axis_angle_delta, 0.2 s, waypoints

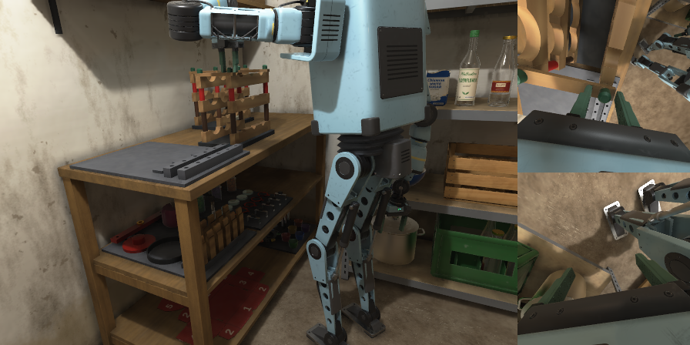R -26 -262 432, 6 13 -99, 31 94 14, 110. L 359 286 1147, 1 0 -100, -91 -41 -1, 41. Base. Camera -734 999 1172, 76 -57 -32, -61 -79 -4

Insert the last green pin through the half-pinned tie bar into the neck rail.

right position: 0.1 0.0 0.0; rotation: 0.90 -0.18 0.39 0.5
left position: 0.0 0.0 0.8; rotation: 0.21 0.94 0.27 0.9; gripper: 4.1
base: 0.0 0.0 0.0
